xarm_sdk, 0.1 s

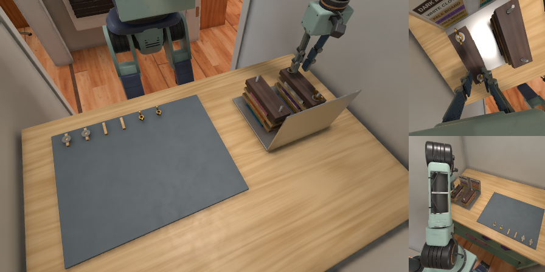R 483 364 148, 1 0 -100, -18 -98 -1, 28. Base. Camera 862 -169 605, -47 26 -84, 41 91 5
arm.set_servo_cartesian([482.8, 364.3, 147.7, -179.7, -0.3, -10.5])
arm.set_gripper_position(172)
base.move(0.0, 0.0, 0.0)

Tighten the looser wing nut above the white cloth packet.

arm.set_servo_cartesian([458.6, 363.8, 147.7, -180.2, -0.3, -5.5])
base.move(0.0, -0.2, 0.0)
